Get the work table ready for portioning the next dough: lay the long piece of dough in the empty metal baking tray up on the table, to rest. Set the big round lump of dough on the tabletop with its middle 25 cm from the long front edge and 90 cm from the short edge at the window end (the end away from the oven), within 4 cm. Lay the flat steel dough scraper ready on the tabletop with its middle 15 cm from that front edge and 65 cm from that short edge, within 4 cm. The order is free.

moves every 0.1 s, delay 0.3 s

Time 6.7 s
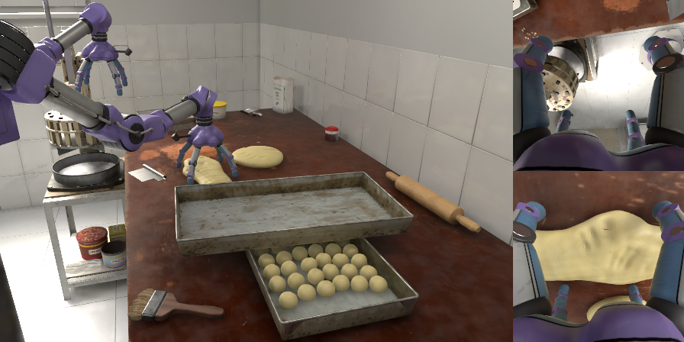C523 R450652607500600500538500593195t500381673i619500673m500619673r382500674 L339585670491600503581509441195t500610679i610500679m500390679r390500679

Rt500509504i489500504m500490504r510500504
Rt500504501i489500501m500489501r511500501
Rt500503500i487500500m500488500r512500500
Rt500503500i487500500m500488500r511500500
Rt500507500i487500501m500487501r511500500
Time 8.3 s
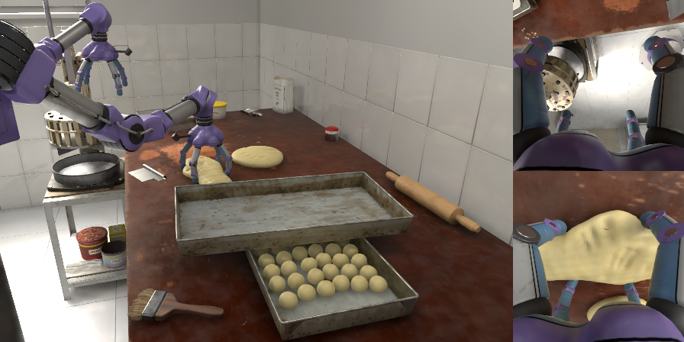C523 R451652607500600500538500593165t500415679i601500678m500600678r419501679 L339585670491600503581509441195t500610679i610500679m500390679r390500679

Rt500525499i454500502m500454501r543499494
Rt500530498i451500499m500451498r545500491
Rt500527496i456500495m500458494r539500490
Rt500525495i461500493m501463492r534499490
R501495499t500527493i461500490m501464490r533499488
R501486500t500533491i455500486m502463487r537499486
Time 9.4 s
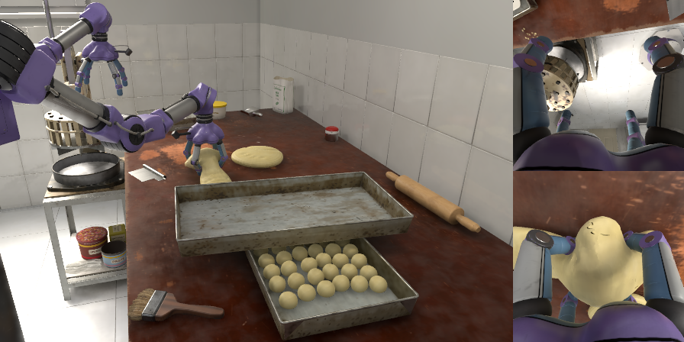C523 R451648606500600501538499593060t500457674i541498673m497537671r474503668 L340585670491600503581509441195t500610679i610500679m500390679r390500679

R497444494509500498500t500502502i504502503m503505504r499496504
R497445494509500499500t500503501i502502502m503504503r499495503
R496444494509500499500t500504500i500502501m503503502r501495502
R497447493509500498500t500504499i499502500r502496500
R498450494508500498500m503500500r503496500
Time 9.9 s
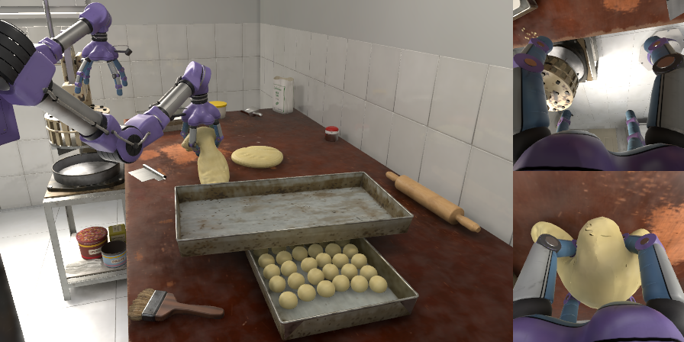C523 R449627604504599513538486592057t500461677i542498676m497537675r476505675 L339585671491600503581509441195t500610679i610500679m500390679r390500679

R498458495507500499500t500504499i498502500m503499500r503496500
R498467497505500499500m503500500r502496500
R499480498t500504499i498502500r503497499
hold
Rm502499500
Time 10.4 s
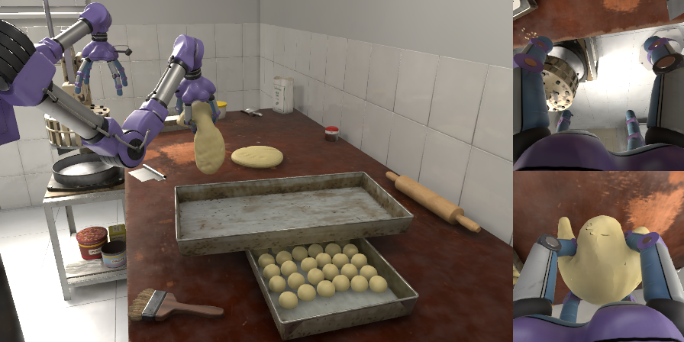C523 R448603601507595529537471588067t500458679i548498679m497545679r470503679 L339585671491600503581509441195t500610679i610500679m500390679r390500679

R500497500500500500500t500504499i497502499r504498499
hold
Ri497502499
Rr504498498
hold
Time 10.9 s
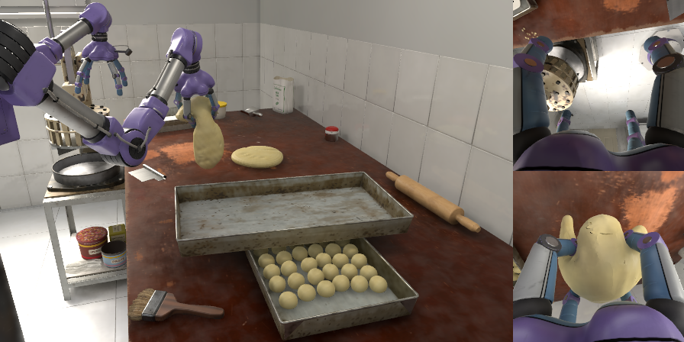C523 R448598601507595531537469588070t500457680i550498680m498547679r468502680 L339585671491600503581509441195t500610679i610500679m500390679r390500679

hold
hold
hold
hold
hold
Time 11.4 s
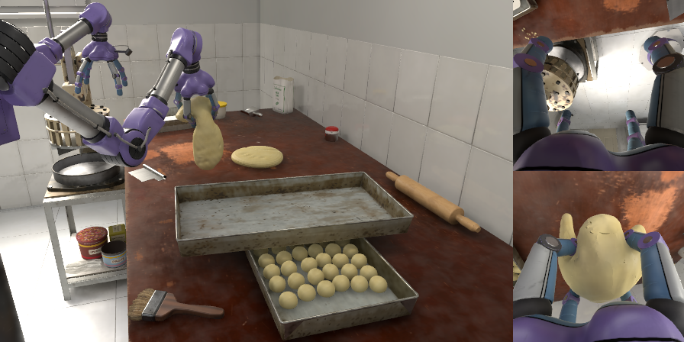C523 R448598601507595531537469587070t500457680i550498680m498547679r468502680 L339585671491600503581509441195t500610679i610500679m500390679r390500679

hold
hold
R508492492501496499500
R517487483503493497500
R529483473504489495500
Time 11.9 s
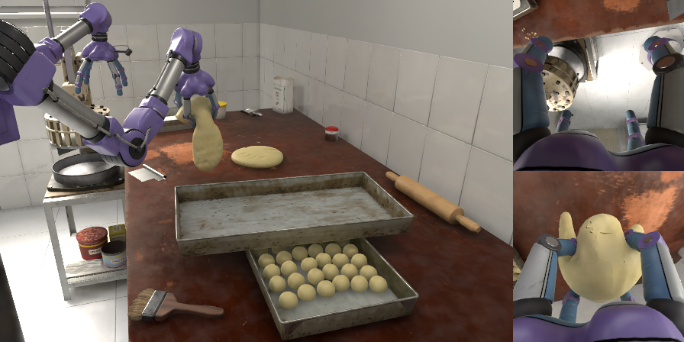C523 R448598601507595531537469587070t500457680i550498680m498547679r468502680 L340585671491600503581509441195t500610679i610500679m500390679r390500679

R535481468504486494500
R540480465502485494500
R541480464499485495500
R541484464497485496500
R542488464496485496500
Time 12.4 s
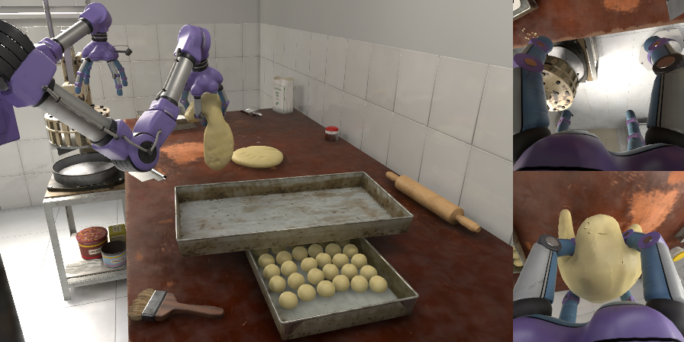C523 R458593592508593537521462590070t500457680i550498680m498547679r468501680 L339585671491600503581509441195t500610679i610500679m500390679r390500679

R543492463495485496500
R543495462495485496500
R543497463495485497500
R543497463494485497500
R542496463493485497500
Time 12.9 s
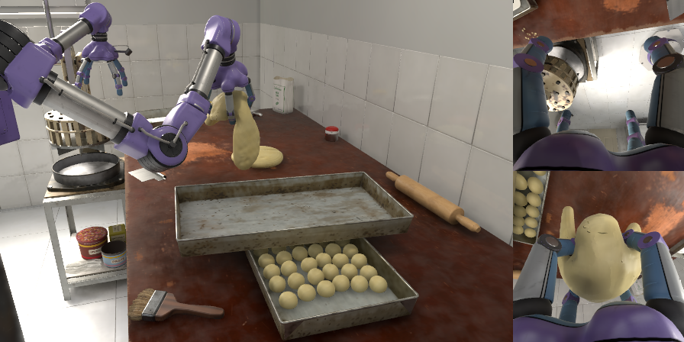C523 R480587573506593535493465594070t500457680i550498680m498547679r468501680 L340585670491600503581509441195t500610679i610500679m500390679r390500679

R542496463492485497500
R543496463492485498500
R543497464492485498500
R542497464493485497500
R542498464494485496500
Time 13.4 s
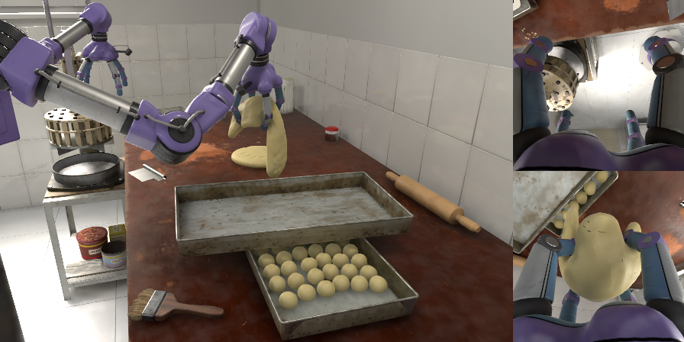C523 R502587554502597526465476591070t500457680i550498680m498547679r468501680 L339585670491600503581509441195t500610679i610500679m500390679r390500679

R542500463494485496500
R542504463494485497500
R542509464493485497500
R540513466492485497500
R534517468491485497500
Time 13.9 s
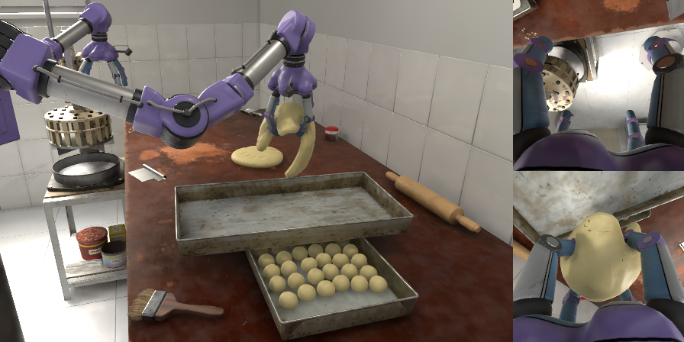C523 R524588535499599515440488579069t500458680i550498680m498547679r468502679 L340585670491600503581509441195t500610679i610500679m500390679r390500679

R525519470492485498500
R503522474494489501500
R482523479496495503500
R466523485497499504500
R460521489498500506500
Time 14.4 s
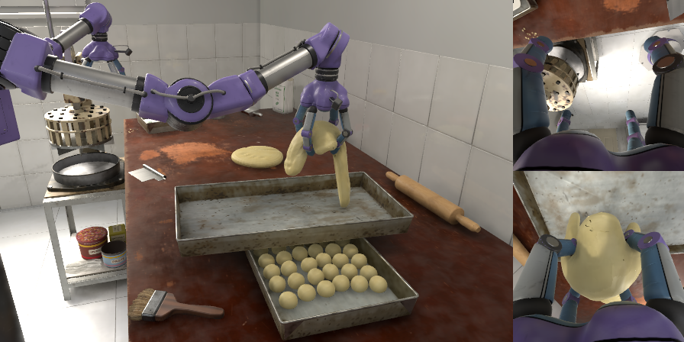C523 R543597517498600502420497560069t500458680i550498680m498547679r468502679 L340585670491600503581509441195t500610679i610500679m500390679r390500679

R457521492499500507500
R457521491499501508500
R458520492499501508500
R460517492498501508500
R461516492499501508500
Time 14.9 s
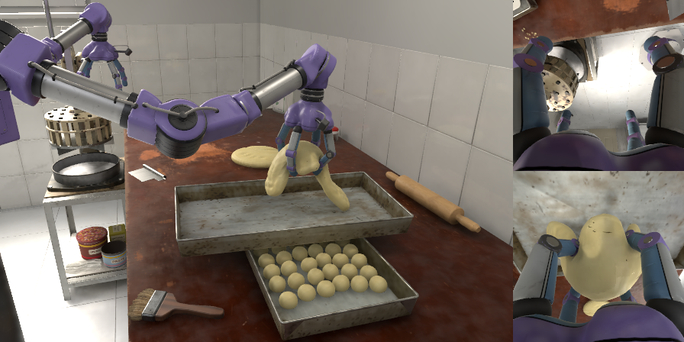C523 R527609509491600498417494556069t500459680i550499680m498547679r469502679 L339585671491600503581509441195t500610679i610500679m500390679r390500679

R461516492499501507500
R461517492499500507500
R463517493499500507500
R478518496500501503500
R496519499501501498500
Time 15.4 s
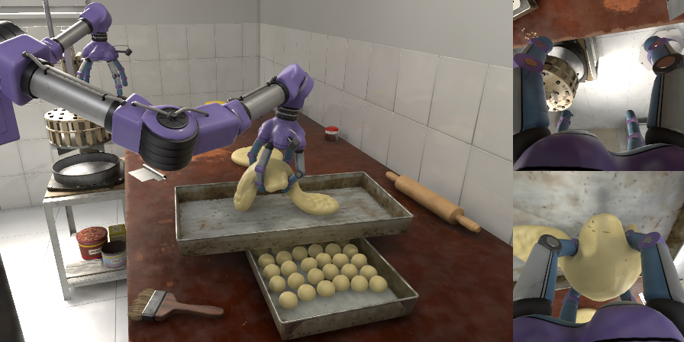C523 R506619505481598496419486556069t500458680i550499680m498547679r469501679 L340585670491600503581509441195t500610679i610500679m500390679r390500679

R509519501501500495500
R514517502501500493500
R515515503502500493500
R513513502501501494500
R508508502
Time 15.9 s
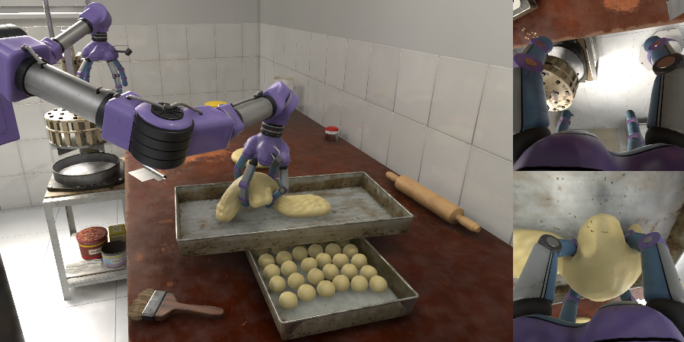C523 R498629503480598496419486556069t500459680i550499680m498547679r470502679 L339585670491600503581509441195t500610679i610500679m500390679r390500679

hold
hold
hold
R500502499501499500500t500499500i499501500m501500500r498498501
Rt500485504i513501503m501514503r481498506
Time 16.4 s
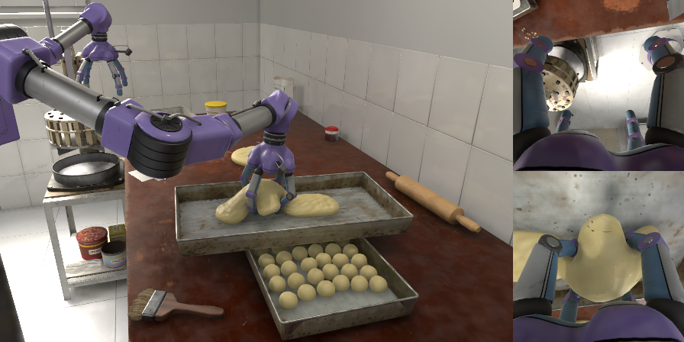C523 R504635504488599497418491557068t500459679i550499680m499547679r470502679 L339585670491600503581509441195t500610679i610500679m500390679r390500679

R500500500500500500500t500460506i532500504m501534504r458498507
R501498501t500448502i549500500m501550501r441498502
Rt500456497i539500497m500542497r450499498
Rt500472494i527500495m500528495
Rt500485496m500514496r477500494
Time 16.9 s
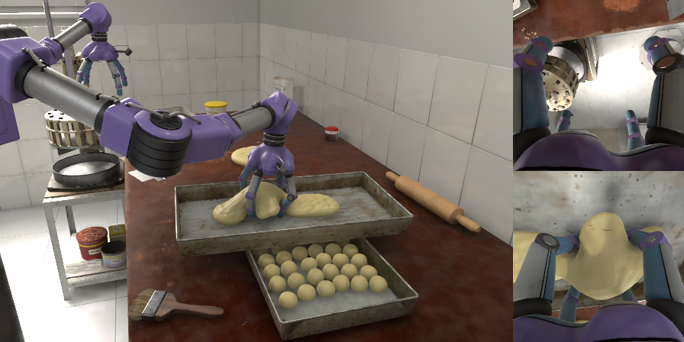C523 R504635504488599498418492556103t500440684i565500683m500563683r451501685 L339585670491600503581509441195t500610679i610500679m500390679r390500679

Rt500492497i507500498
hold
Rt500497499
Rt500499500
R500494500t500515500i489500500m500490500r510500500
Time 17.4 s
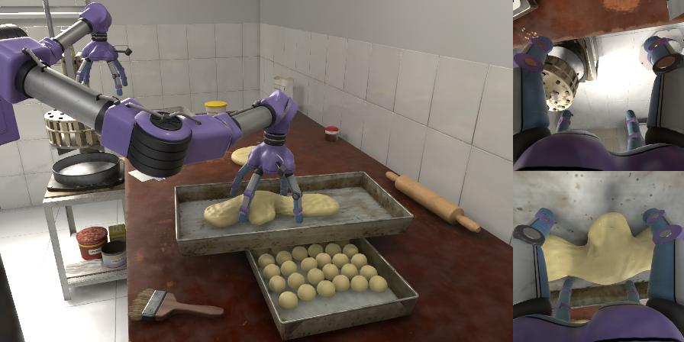C523 R504635504488599498418492556195t500391680i609500679m500609679r394500680 L339585670491600503581509441195t500610679i610500679m500390679r390500679

R500482500500499501500t500514500i488500500m500488500r511500500
R498468502500497502500t500510499i489500499m500489499r510500499
R493457507499495503500t500506499i489500499m500490499r510500499
R485456515500495503500t500505500i489500500m500489500r511500500
R474466527504494502500t500506500i487500500m500488500r512500500
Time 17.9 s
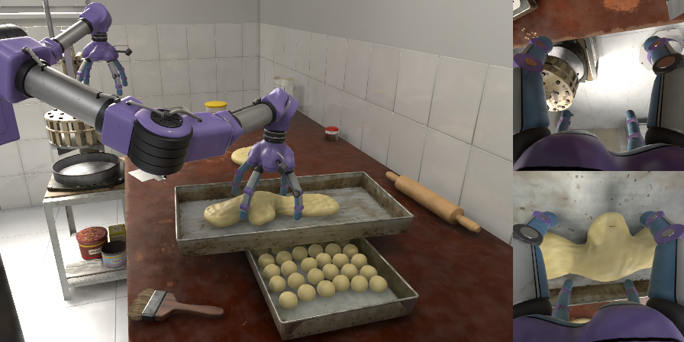C523 R504632504488599498417491556179t500401679i600500679m500600679r400500680 L339585670491600503581509441195t500610679i610500679m500390679r390500679

R465481535507494501500t500506500i487500500m500487500r512500500
R460493539508495500500t500508500i488500500m500488500r512500500
R459499541509495500500t500508500i488500500m500488500r512500500
R459500541507495500500t500509500i488500500m500488500r512500500
R459500542506495501500t500509500i488500500m500488500r512500500
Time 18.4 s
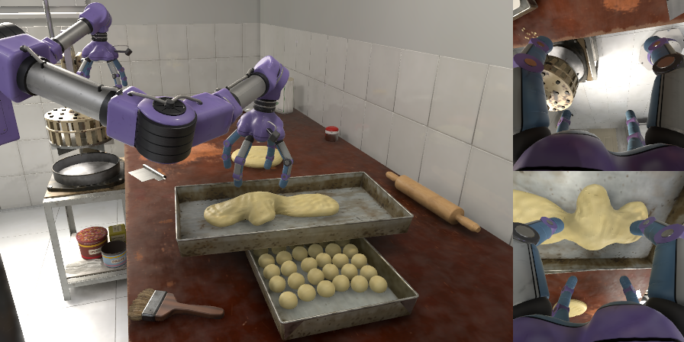C523 R494614515485599501413487547152t500411679i582500679m500583679r417500679 L339585670491600503581509441195t500610679i610500679m500390679r390500679

R459500543505496501500t500510500i488500500m500488500r512500500
R459501542505496501500t500509500i488500500m500488500r512500500
R459501542505495501500t500511500i488500500m500488500r512500500
R459503541506495500500t500512500i488500500m500488500r512500500
R459504541508495499500t500512500i488500500m500488500r512500500
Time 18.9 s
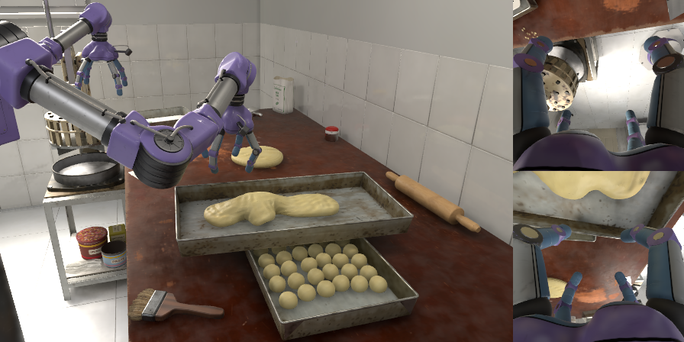C523 R472613537485598512409481538119t500425679i564500679m500564679r435500679 L339585670491600503581509441195t500610679i610500679m500390679r390500679

R459506540509495498500t500512500i488500500m500488500r512500500
R460508541508495499500t500512500i488500500m500488500r512500500
R460510541506495500500t500512500i488500500m500488500r513500500
R460512541505495500500t500512500i488500500m500488500r513500500
R460515540504495500500t500512500i488500500m500488500r513500500
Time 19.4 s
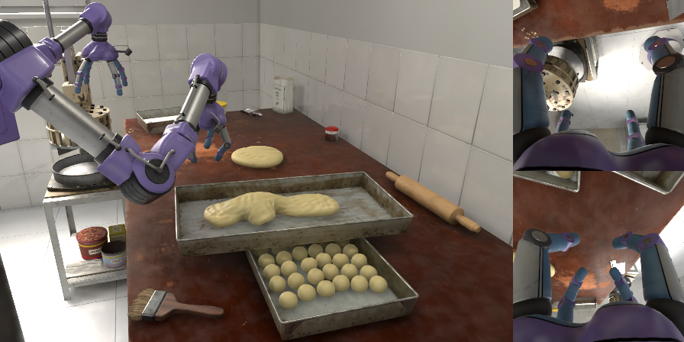C523 R451615559484596522406478527083t500444679i545500679m500546679r453500679 L339585670491600503581509441195t500610679i610500679m500390679r390500679

R461516540504496500500t500512500i493500500m500489500r508500500
R462517539502496501500t500512500i494500499m500494499r506500499
R462518539500496502500t500512500i496500499m500496499r504500499
R462519540500495502500t500504498i490500496m500490496r510500496
R461519540501495502500t500503500i498500500m500499500r502500500
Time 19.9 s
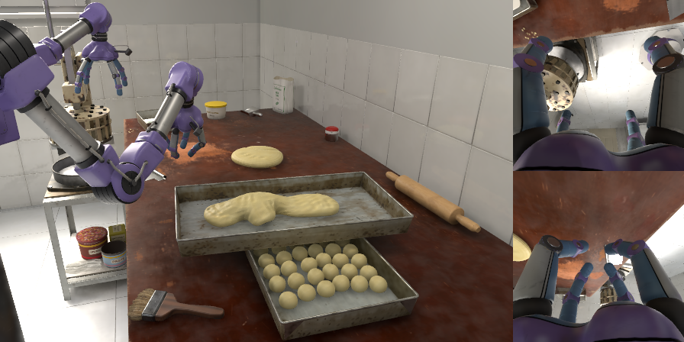C523 R430622580481594529404476516045t500463679i528500679m500528679r472500679 L339585670491600503581509441195t500610679i610500679m500390679r390500679

R462518538503496501500t500506497i493500496m500492496r508500496
R464518536504496500500t500516493i482500490m500482490r519500490
R470515531504497500500t500500501i500500501m500500501r501500500
R479511522504498500500t500503499i495500498m500495498r505500498
R488507513503499500500t500493505i512500506m500512506r488500506
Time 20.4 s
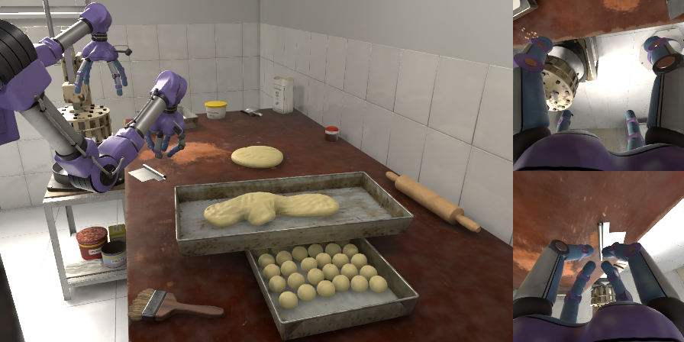C523 R410631601475593528404472508026t500475678i521500677m500520677r479500677 L339585670491600503581509441195t500610679i610500679m500390679r390500679

R496504505
Rr490500504
hold
hold
R500512500500501500500
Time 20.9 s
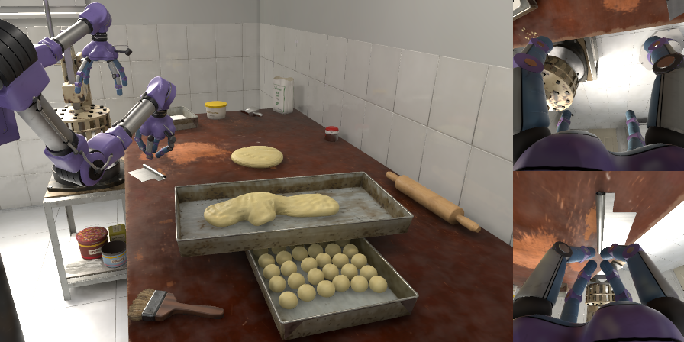C523 R400636611473591530404471502023t500477678i521500677m500520677r480500677 L339585670491600503581509441195t500610679i610500679m500390679r390500679

R500523500
R499528499500501500500
R500524500
R500519500500501500500
R500514500
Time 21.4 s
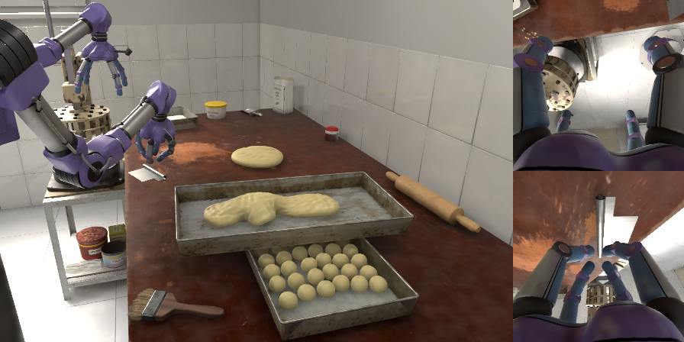C523 R400641611474591531404471503028t500476679i524500679m500524679r476500679 L339585670491600503581509441195t500610679i610500679m500390679r390500679

R500511500
R500509500
R500506500
hold
Rt500498500i501499501
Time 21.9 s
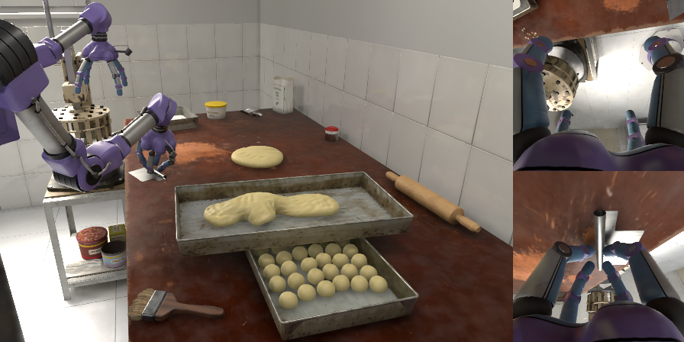C523 R400650611474591531404471504028t500476679i524500679m500524679r476500679 L339585670491600503581509441195t500610679i610500679m500390679r390500679

hold
Rt500497501i502498502
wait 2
R500504500t500503501i503499501m500495500r505500500
hold
R500503501t500504501i502499501r505500500
R499502502t500507496i487498494m500487493r512500493
R499502504t500515490i473498485m500475484r524500484
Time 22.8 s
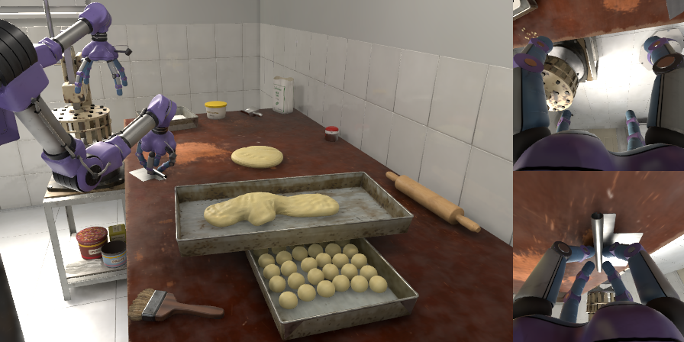C523 R400651611474591531404471504026t500478678i522501678m500523679r476500679 L339585670491600503581509441195t500610679i610500679m500390679r390500679

R500502506501501501500t500518487i470498481m500473481r525500482
R501502510502502501500i479496487m499482488r514500490
R501502516503502502500t500519488i477493485m499479485r512503492
R501502524503503503500t500520488i473495481m499477483r514503490
R503502532504504503500t500520487i472494480m499475482r516502489
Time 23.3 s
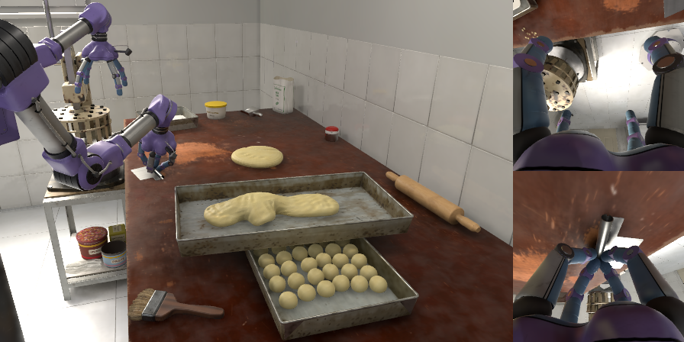C523 R400651613474591532404471504008t500483676i515505675m501510673r496497669 L339585670491600503581509441195t500610679i610500679m500390679r390500679

R503501536505505503500
R503500537506505504500t500518488i473493481m500476483r514502490
R502500537507505504500t500518489i474493482m500478484r513502491
R503499537507505503500t500517489i475493483r513502492
R502498537507505503500i476493483m500479485r512502492
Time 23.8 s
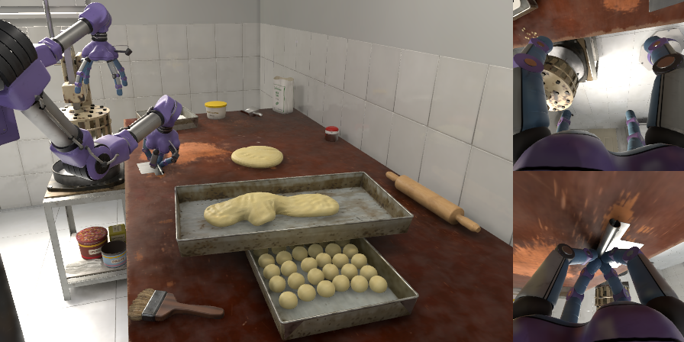C523 R401651626471588538406466508006t500484676i514507675m500510673r496498668 L339585670491600503581509441195t500610679i610500679m500390679r390500679

R502498537507505504500t500517490i477493485m500480486r511503493
R502498537507505504500t500515491i480494487m501482488r509503494
R503496537507506503500t500512494i486494491m501487492r504503498
R502496533506505502500t500508496i491494495m501491495r500503501
R501497526505504502500i493496496m502491495r499502501
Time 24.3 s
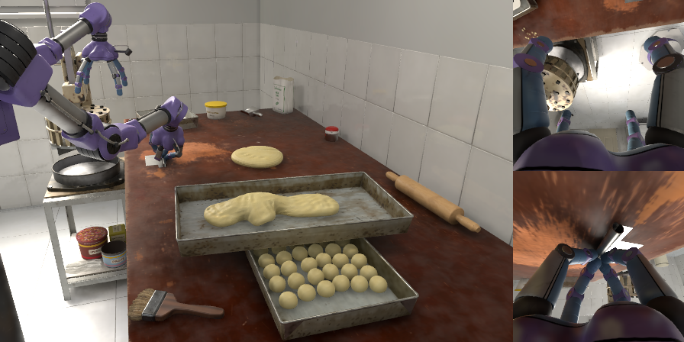C523 R402651646468581549410458511006t500484676i513506674m499510674r497497669 L339585670491600503581509441195t500610679i610500679m500390679r390500679

R501498517504503501500t500496502i509498505m502507504r485502509
R501499508t500502499i501498501m502498499r493502505
Rt500508496i493498496m501489494r502502500
R500500500500500500500t500498502i507498505m500504502r494500504
hold
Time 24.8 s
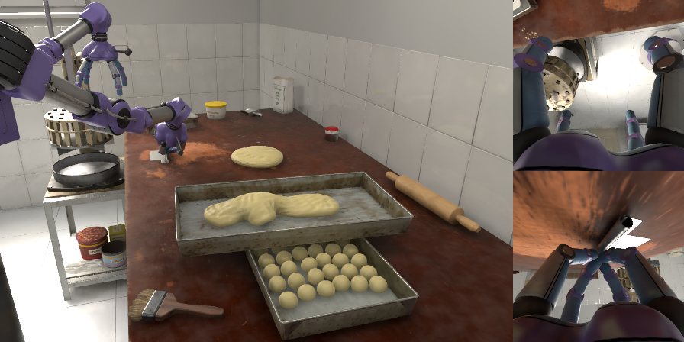C523 R403649661469575559413453513010t500484677i512502674m499513676r494498671 L339585670491600503581509441195t500610679i610500679m500390679r390500679

Ri508500505
Ri507499503
Ri507499503
R500499499500500499500t500492500i516498503m500508500r492500500
R501489498500499496500t500480500i531497503m500520500r480500500
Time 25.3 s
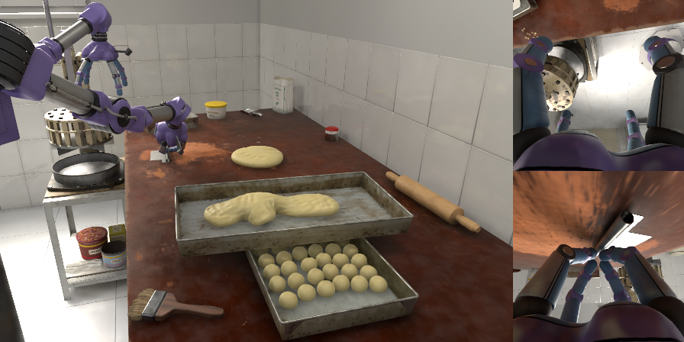C523 R403648662469574559413453513016t500482679i514501677m500518678r482500679 L339585670491600503581509441195t500610679i610500679m500390679r390500679

R506479496499498492500t500476499i541497499m500531500r470500500
R519474492499498487500t500474500i531500499m500529501r471500500
R532478487499497484500t500482500i514501499
R541485482500497484500i502501501
R546489480500497484500
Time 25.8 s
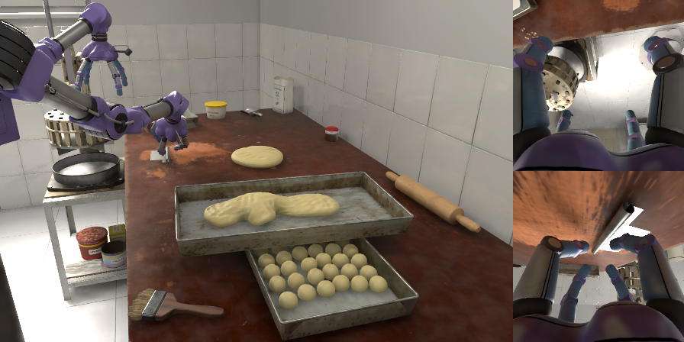C523 R405643660474577558409460512062t500460679i549499679m500541679r459500679 L339585670491600503581509441195t500610679i610500679m500390679r390500679

R548493478499497485500
R549492479499497484500i499500500
R548493479499497484500i499500500
R548494479500498484500
R548495479500498484500
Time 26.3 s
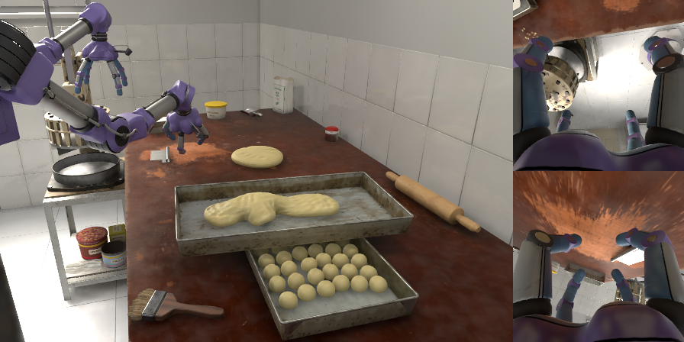C523 R428636650494582557401487507089t500445679i556500679m500554679r446500679 L339585670491600503581509441195t500610679i610500679m500390679r390500679

R548497478500497484500
R547499478499497484500
R547501479499498484500
R547502479500498484500
R547504479500498485500
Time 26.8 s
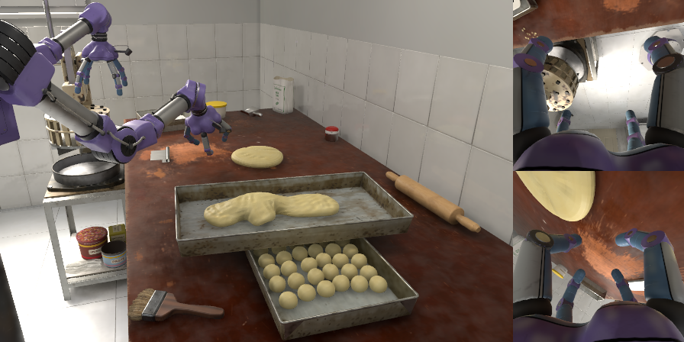C523 R454633639514581557401516502089t500445679i555500679m500554679r446500679 L339585670491600503581509441195t500610679i610500679m500390679r390500679

R545504480500498485500
R539504482500498487500
R529503486500499490500
R518502491500499494500
R508501497500500497500
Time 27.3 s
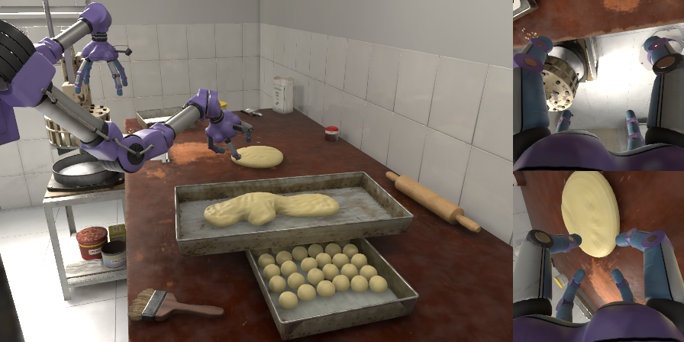C523 R478635628533575557409542497089t500445679i555500679m500554679r446500679 L339585670491600503581509441195t500610679i610500679m500390679r390500679

hold
R500500500
hold
R500501500
R500509501
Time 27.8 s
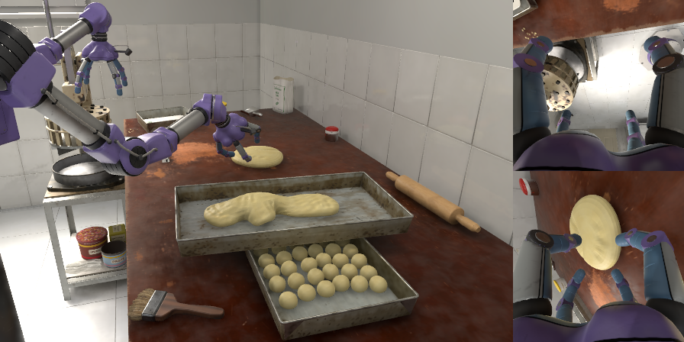C523 R485635625538572558413549496089t500445679i555500679m500554679r446500679 L339585670491600503581509441195t500610679i610500679m500390679r390500679

R501521502
R503525505501500499500
R505523509
R507514512
R508508513
R506502510
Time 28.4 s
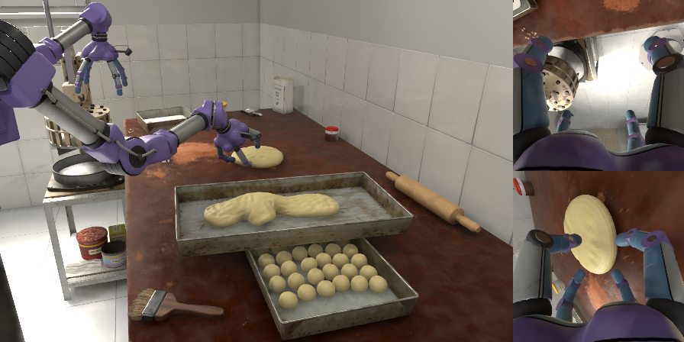C523 R486642626538572558413549496089t500445679i555500679m500554679r446500679 L339585670491600503581509441195t500610679i610500679m500390679r390500679

R503500505500500500500
hold
Rm499500500
Ri498499500
Rt500508500i491499500m499491500r508500500
